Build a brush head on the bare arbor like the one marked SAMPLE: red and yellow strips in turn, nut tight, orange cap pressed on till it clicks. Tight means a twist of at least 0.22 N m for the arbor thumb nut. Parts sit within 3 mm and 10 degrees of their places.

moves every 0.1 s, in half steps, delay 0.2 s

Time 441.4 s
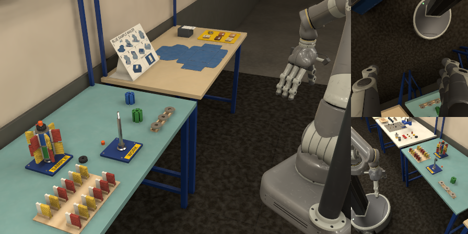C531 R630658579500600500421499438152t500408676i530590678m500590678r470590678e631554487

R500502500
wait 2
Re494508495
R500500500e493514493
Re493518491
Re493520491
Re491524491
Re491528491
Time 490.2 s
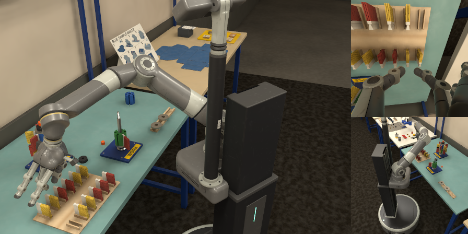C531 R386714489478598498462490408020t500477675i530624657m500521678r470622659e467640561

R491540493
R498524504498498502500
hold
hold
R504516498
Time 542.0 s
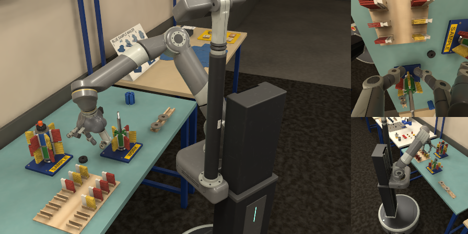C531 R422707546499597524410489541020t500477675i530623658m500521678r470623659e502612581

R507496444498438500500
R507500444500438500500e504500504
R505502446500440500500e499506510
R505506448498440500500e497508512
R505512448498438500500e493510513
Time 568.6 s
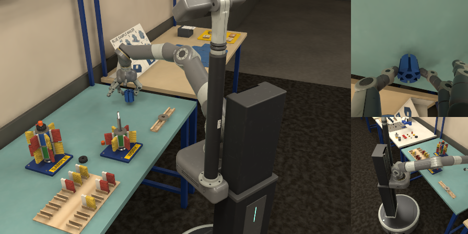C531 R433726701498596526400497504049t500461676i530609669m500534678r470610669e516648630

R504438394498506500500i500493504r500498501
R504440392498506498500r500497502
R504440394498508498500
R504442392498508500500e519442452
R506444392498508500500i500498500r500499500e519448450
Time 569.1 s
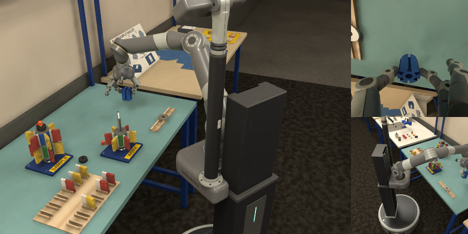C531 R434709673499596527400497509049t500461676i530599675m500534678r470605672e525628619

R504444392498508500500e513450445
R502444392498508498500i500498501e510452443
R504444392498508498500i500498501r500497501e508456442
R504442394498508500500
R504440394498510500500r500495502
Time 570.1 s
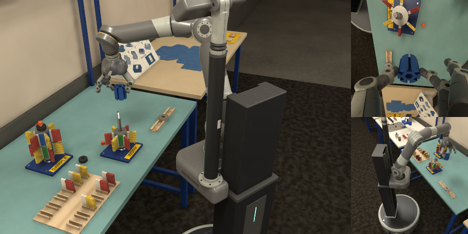C531 R437676614504596526403497526049t500461676i530595676m500534678r470596676e532602586

R502488400498512498500
R501512424498510500500
R501530450498506500500
R502536476
R501530492
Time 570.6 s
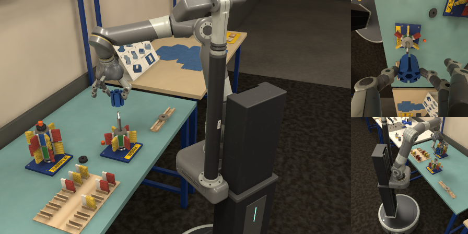C531 R438672589507596526407497536049t500461676i530595676m500534678r470595676e532598574

R500516500
hold
R500502500
hold
R500504500
R500514500
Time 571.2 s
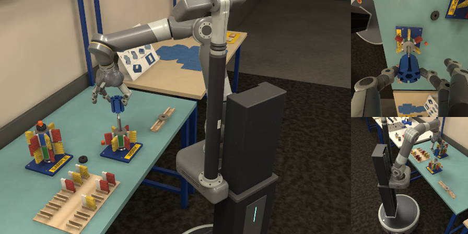C531 R438678587507596525407497536049t500461676i530595676m500534678r470595676e531598575

R500528498500500502500
R500540498e497504514
R500544498e494506520
R500536500
R502526500
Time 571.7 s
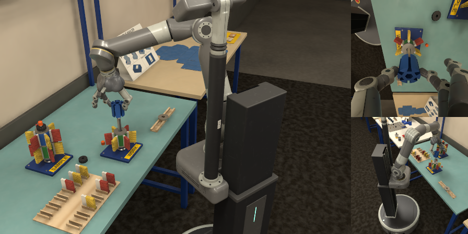C531 R438684586507596525407497536049t500461676i530595676m500534678r470595676e530599577

R502520498
R500522500
R500534500
R502544500
R500550500
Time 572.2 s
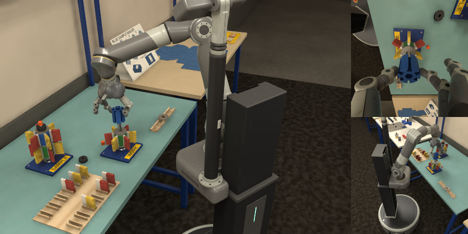C531 R438692586506596526407497536049t500461676i530595676m500534678r470595676e529600580

R500548498
R502538500e490510517
R502526500
hold
hold
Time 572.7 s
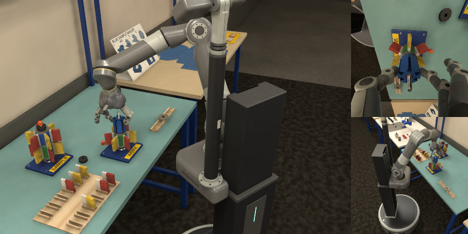C531 R438704586507596526407497536049t500461676i530595676m500534678r470595676e525603585

hold
R500504500t500515497m500477494
Rt500505499m500492498
Rt500499500m500501500
Rt500498500m500502500
Rt500497500m500502500
R500500500t500496500m500503500
R500480500t500494500i500514492m500507500r500514493
R500456500t500496500i500520489m500506500r500517491
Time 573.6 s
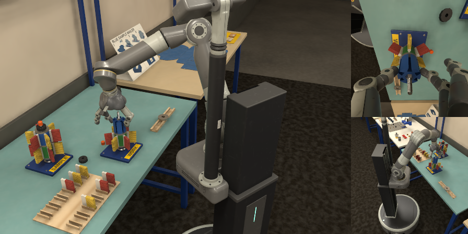C531 R438704586506596525407497536055t500459676i530595676m500537678r470595676e525603585

R502438500t500498500i500520488m500504500r500516490
R500430500i500516489m500501500r500515489
R500436500i500510492r500513490e514490479
R500452500i500507494
R500476502r500505496
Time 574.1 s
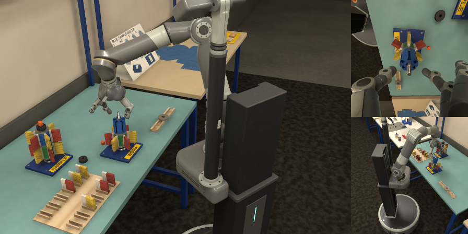C531 R438689586506597525407496536065t500455676i530620662m500543678r470617663e530600579

Ri500504496
hold
hold
R496500482500494500500t500504500i500503497m500496500
R488498457500486500500t500512500m500488500
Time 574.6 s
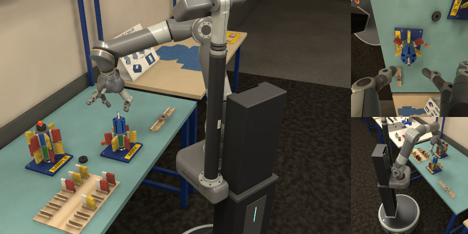C531 R438684586506597525407497536065t500455676i530622660m500543678r470625657e530599578

R479496430500474502500t500512500m500488500
R473492409500462502500t500512500m500488500
R472496397500454502500t500512500m500488500e482502494
R472508393498450502500t500502500m500499500e478506504
R478528393498448502500t500506499i500502498m500492498r500499501e475508506
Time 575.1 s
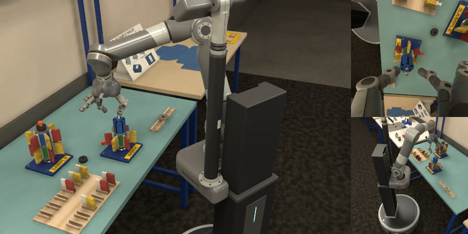C531 R434683572501597526402496517042t500466676i530621660m500531678r470625657e528599575

R484544396498448504500t500503500i500504496m500497500r500500499e473512509
R490554399496448504500t500505500i500504496m500496500
R492556399494448501500t500504500m500498501r500501499
R488550398496446502500t500506498i500503497m500491497r500502498
R484544396496446502500t500502500i500505496m500499500r500504496
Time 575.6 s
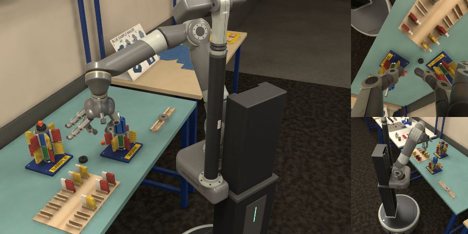C531 R428691542487597521405494468026t500474676i530620661m500523678r470622660e520602577

R484546396494446501500t500505499i500504497m500493498r500502498
R484552398494448501500t500499501i500505495m500503502r500504496e433536504
R485562404494450501500t500499501i500503497r500503497e430542501
R487568408494450501500e430544495
R489566423496456502500r500503497e438542492
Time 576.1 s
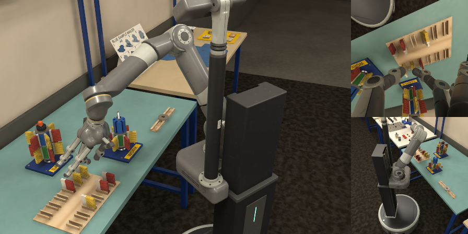C531 R423705510478597508437492423016t500478675i530623658m500518677r470620661e498612576

R492562437496464502500m500501500r500503497
R495554463496478502500r500503497
R497542486r500503497
R500522498498498500500r500503497
Rr500504496
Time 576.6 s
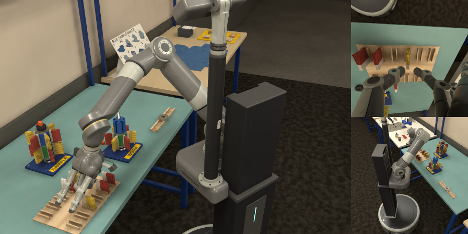C531 R421722493477597498465490407020t500477676i530624657m500521678r470617663e486621573

R500502502
Rr500506495
R500506502
R504516502
R508528505r500505496
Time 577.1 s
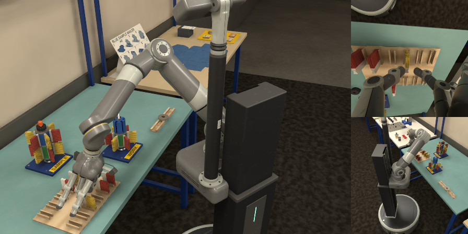C531 R421723493477597497465489407020t500477676i530624657m500521678r470616664e485622574

R506532503r500505496
R502530500r500505496
R500518500r500504496
hold
hold
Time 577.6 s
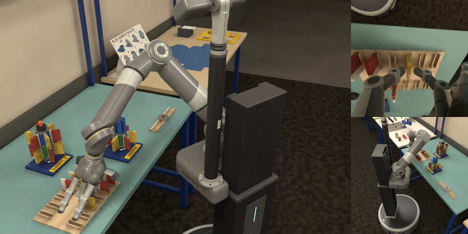C531 R422730494477597498465490407020t500477676i530624657m500521678r470622659e483624573

R500502500t500504500m500496500
Rt500505500m500495500
Rt500505500m500495500
Rt500505500m500495500
Rt500505500m500495500
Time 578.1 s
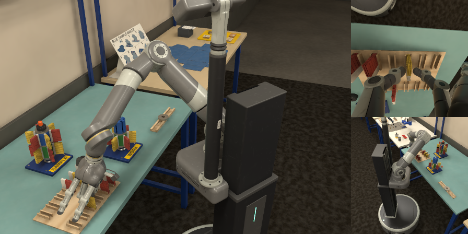C531 R421730494477597497465489407015t500480676i530624657m500518678r470624657e483624573

Rt500505500m500495500
Rt500503499m500494498
Rt500510495i500495505m500483491r500495505
Rt500517491i500493506m500472485r500493506
Rt500520490i500493506m500470483r500493506
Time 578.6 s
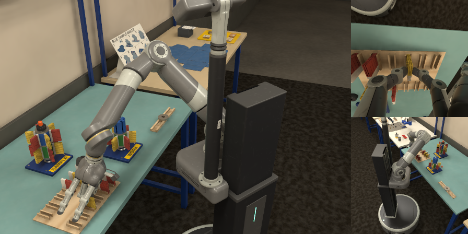C531 R421730494477597497465489407006t500484676i530624657m500514679r470624657e483624573

R500498500i500492506m500470484r500492506
R500486500i500492506r500492506
R502474502i500492506r500492506e511492507
R503468508i500492505r500492505e517488512
R506466521500504500500i500492505r500492505e527480515
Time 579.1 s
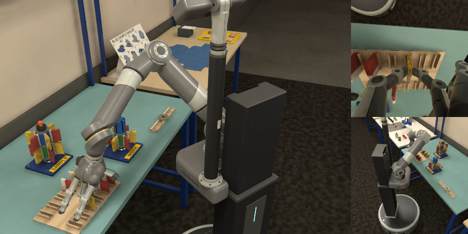C531 R421728494477597497465489407003t500485675i530613667m500512677r470613667e485623574

R514458544500508500500e544472526
R520450564500512500500i500494503r500493504e561466538
R524446581500516500500e574462541
R526446589500516498500i500496502e582464542
R527446591502516498500i500495502r500497501e585468540
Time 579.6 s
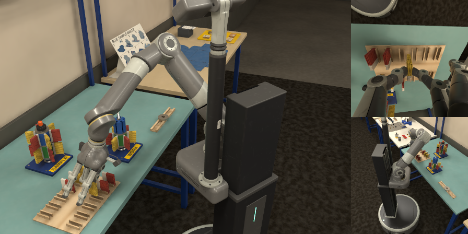C531 R424717503476597498460489409003t500485675i530603673m500512677r470603673e494617580

R527446593502518498500e585474536
R527446591500518498500i500496502r500498501e583480532
R526448589500518498500r500497501e580486530
R525448591502518498500e576490529
R527448591502518498500e572496527
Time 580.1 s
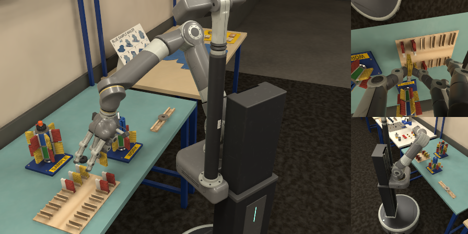C531 R431701528476597502446488417003t500485675i530596676m500512677r470598675e518609592

R527448593502518498500
R525448595502518498500
R525450595502518498500
R525456595502516496500
R523476591500516496500
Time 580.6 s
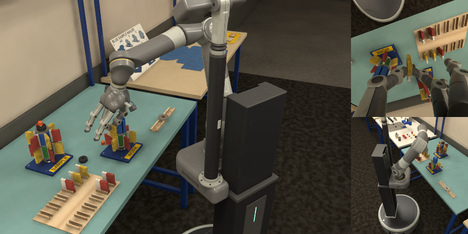C531 R439685553477597506433488426003t500485675i530595676m500512677r470595676e539608600

R520498580500514498500
R516518560502510498500
R512530537502506498500
R504534516502504500500
R501530506
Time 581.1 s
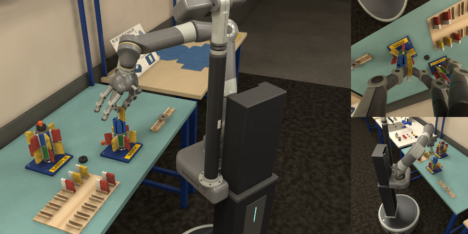C531 R445681576479597508424489436003t500485675i530595676m500512677r470595676e552611605

R500518500
hold
hold
hold
R502502502
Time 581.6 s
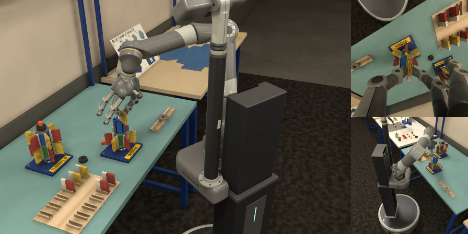C531 R446686578479597509423490437003t500485675i530595676m500512677r470595676e552612606

R502506502500498500500
R502508500
R502508500
R500510500
R500512500
R500512500
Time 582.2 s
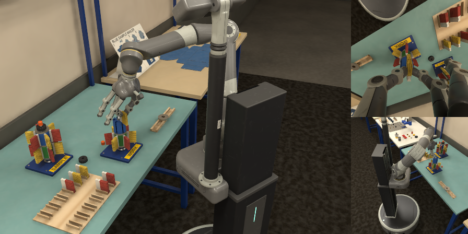C531 R446688578479597509424490436003t500485675i530595676m500512677r470595676e553612607

R500512500e495504508
R500512500
R500512500
R502512500
R500512500
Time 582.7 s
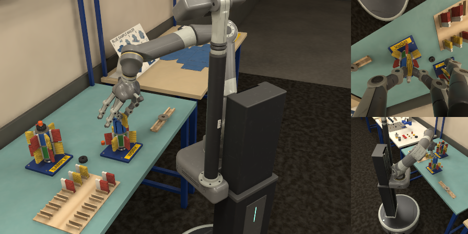C531 R446691578479597509424490436003t500485675i530595676m500512677r470595676e552613608

R500512500
R500512500
R500512500
R500512500
R500512500
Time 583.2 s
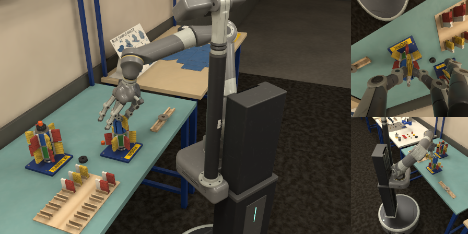C531 R446694578479597509424490436003t500485675i530595676m500512677r470595676e551614609

R502512500
R502512500
R500512500
R500512500
R500512500
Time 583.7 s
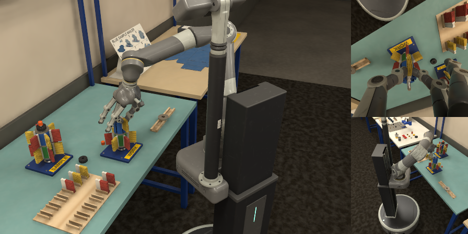C531 R446697578479597509424490436003t500485675i530595676m500512677r470595676e551614609

R500512500
R500512500
R500512500
R500512500500498500500
R500512500
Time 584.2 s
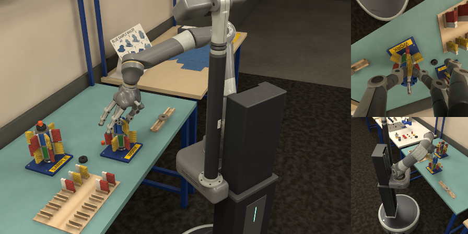C531 R446700578479597509424490436003t500485675i530595676m500512677r470595676e550614610

R500512500
R500512500
R500512500
R502510500
hold
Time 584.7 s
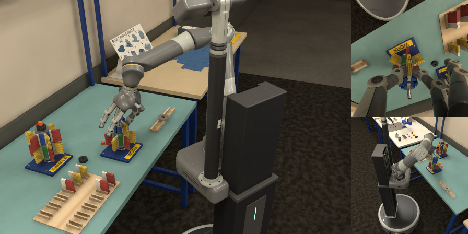C531 R446702578479597509424490436003t500485675i530595676m500512677r470595676e549615610

R500502500
hold
hold
Rt500511496m500483493
R500504500t500501500m500498500
Rt500499500m500501500
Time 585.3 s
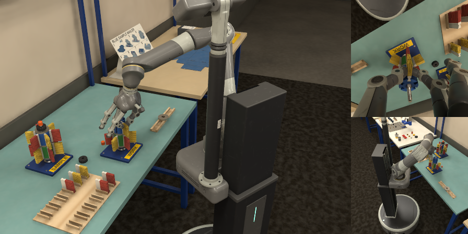C531 R446703578479597509424490436003t500485675i530595676m500512677r470595676e549615611

Rt500497500m500502500
Rt500496499m500503499
R500500500t500494500i500507497m500506500r500507497
R502484496t500494500i500517491r500516491
R503468494t500496500i500521487r500517490
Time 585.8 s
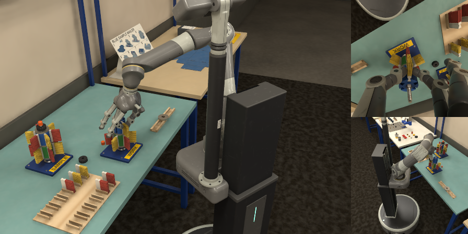C531 R446703578479597509424490436011t500482675i530595676m500516678r470595676e549615611

R497462486500498500500t500498500i500517488r500516490
R487462473500496500500i500512490r500513490
R467470449500490498500i500508493r500511491e459490484
R451480429500484498500i500506495
R437500422500480500500r500505496
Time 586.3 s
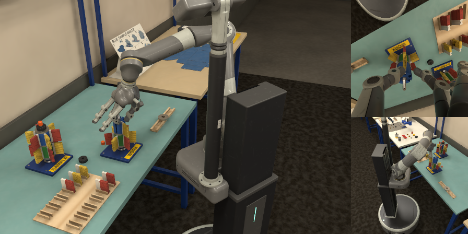C531 R444694573478597508426489434020t500477675i530620661m500520678r470618662e549613608

R433518421500478502500
R431532423500478502500e409508481
R431538425498478502500e407516485
R431536423498478502500e407522481
R431534421500478502500e408526477
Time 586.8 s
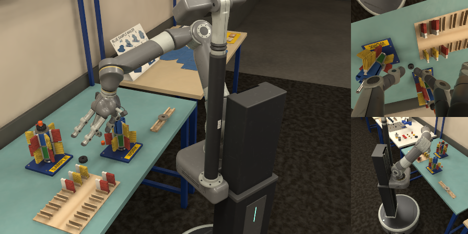C531 R427697552478598505440491420020t500477675i530625657m500521678r470625657e526612601

R429538421500480504500e408532473
R429542423498480504500
R433552427498482502500
R436560430498484502500
R446560439498488504500e430548471
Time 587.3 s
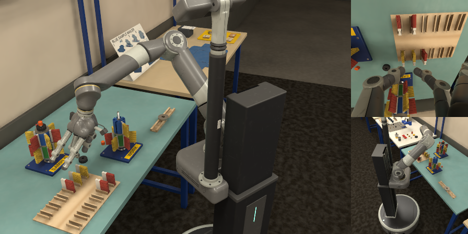C531 R407707530478598500457490410020t500477675i530625657m500521678r470625657e499620593

R458558454500490504500e444544479
R474550473
R489540489498498502500
R498524498
R500510502
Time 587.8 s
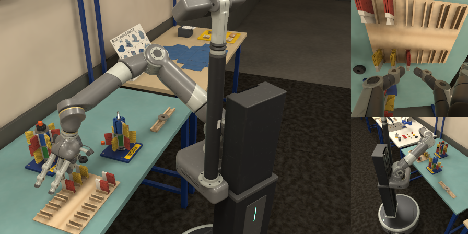C531 R395721517478597498465490407020t500477675i530625657m500521678r470625657e481631585

hold
hold
R502516500500498502500
R502528498
R502532498
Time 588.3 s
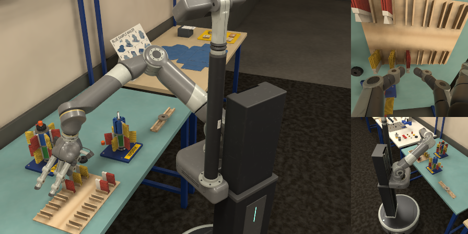C531 R395724517477597497466489407020t500477675i530625657m500521678r470625657e480633585

R500528500
R500518500
hold
R502502500
hold
